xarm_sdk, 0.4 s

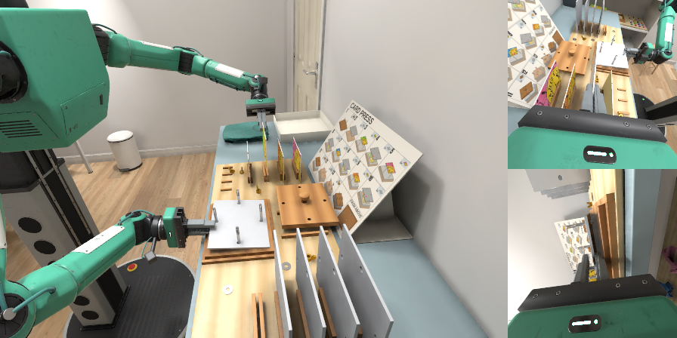R 446 -176 853, 100 0 -9, -9 0 -100, 13. L 625 181 991, 0 -86 -51, -100 0 1, 1. Base. Camera 576 -731 1360, 0 86 -51, 100 -5 -7
right.set_servo_cartesian([445.7, -175.6, 852.6, -95.2, 0.2, -90.0])
right.set_gripper_position(100)
left.set_servo_cartesian([624.7, 181.1, 991.3, 179.3, -59.1, -89.4])
left.set_gripper_position(8)
base.move(0.0, 0.0, 0.0)

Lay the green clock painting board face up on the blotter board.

right.set_servo_cartesian([415.8, -176.9, 873.3, -95.1, 0.2, -90.0])
right.set_gripper_position(232)
left.set_servo_cartesian([627.7, 100.1, 1042.5, 157.5, -57.7, -70.7])
left.set_gripper_position(0)
